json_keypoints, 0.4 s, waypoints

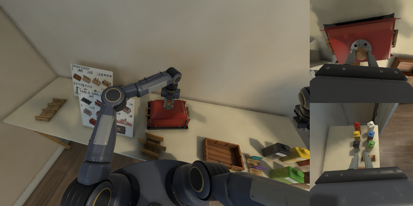R 158 -613 397, -16 -59 -79, -96 26 0, 17. L 507 -156 213, 0 0 -100, -32 -95 0, 34. Base. Camera 48 -11 788, 63 -7 -77, -11 -99 0
{"right": {"points": [178.1, -542.1, 491.6, 176.3, -618.0, 396.9, 140.5, -608.3, 397.0]}, "left": {"points": [507.3, -156.4, 333.2, 498.5, -182.1, 213.2, 516.0, -130.7, 213.2]}, "base": [0.0, 0.0, 0.000]}

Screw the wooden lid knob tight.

{"right": {"points": [178.1, -542.0, 491.7, 176.4, -617.9, 397.0, 140.5, -608.2, 397.1]}, "left": {"points": [507.3, -156.3, 333.4, 497.2, -187.3, 213.4, 517.1, -125.1, 213.4]}, "base": [0.1, 0.0, 0.000]}
